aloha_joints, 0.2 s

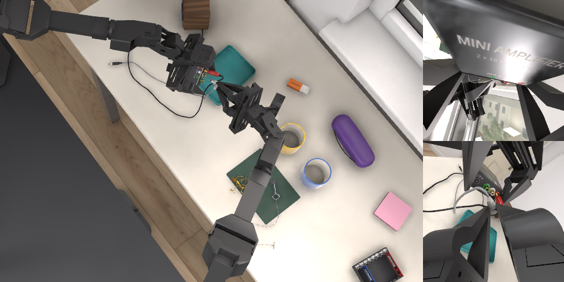R joints 27 46 63 85 63 11, 530 -23 988, -5 97 -22, 42 22 88, 9. L joints 42 33 65 19 41 -28, 512 8 986, 35 -59 -72, 86 50 1, 64. Camera 116 -376 2449, 20 17 -96, 79 -61 6
[0.731, 0.582, 1.138, 0.324, 0.711, -0.483, 0.98, 0.478, 0.798, 1.092, 1.478, 1.104, 0.197, 0.14]

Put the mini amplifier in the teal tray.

[0.735, 0.585, 1.126, 0.316, 0.718, -0.474, 0.91, 0.478, 0.798, 1.091, 1.478, 1.104, 0.197, 0.07]
